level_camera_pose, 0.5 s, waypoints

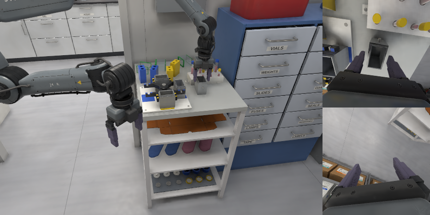R -118 503 543, 0 100 0, 67 0 74, 94. L 218 596 1085, -1 100 0, 100 1 9, 65. Base. Camera 679, -1 59 81, 100 1 0
R471626386500600500567500574094 L554649521499600500600501509065 B500500500

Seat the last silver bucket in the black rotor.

R470626386 L554655521499600500600501509025
